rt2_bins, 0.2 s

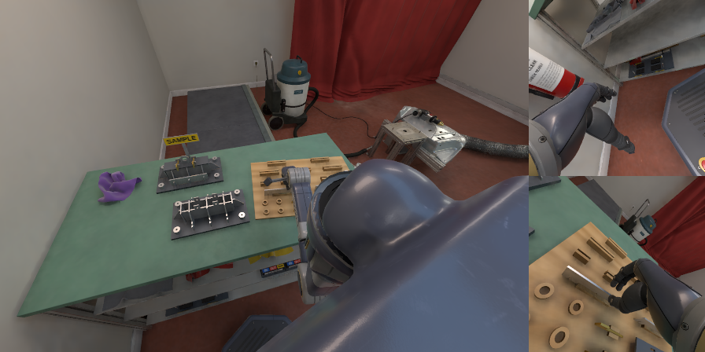R 404 -515 937, 1 -13 -99, 78 -61 9, 15, tips 15 32 125, 23 62 125, 6 62 126, -10 40 66, -21 39 59. L 91 271 616, 0 0 -100, -100 0 0, 96, tips 15 12 123, 21 -106 124, 4 -106 125, -13 -107 122, -28 -104 102. Base. Head -45 48. Camera 87 -56 1605, 48 -47 -74, -70 -71 0

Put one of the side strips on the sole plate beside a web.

0 127 125 127 128 128 128 216 128 128 128 128 128 128 128 128 128 128 128 128 128 128 128 128 128 128 128 128 128 0 128 128 128 128 128 128 128 128 128 128 128 128 128 128 128 128 128 128 128 128
